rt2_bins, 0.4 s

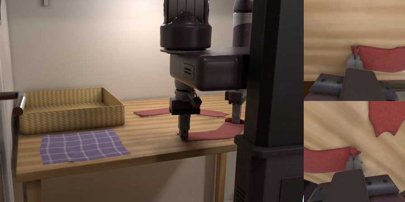R 352 -136 14, 0 0 -100, 77 -64 0, 5. L 249 116 15, 1 0 -100, -12 -99 0, 4. Base. Camera -761 492 379, 94 -25 -23, -25 -97 1

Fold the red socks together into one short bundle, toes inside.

0 136 130 155 128 128 120 242 147 131 157 128 128 119 255 128 128 128
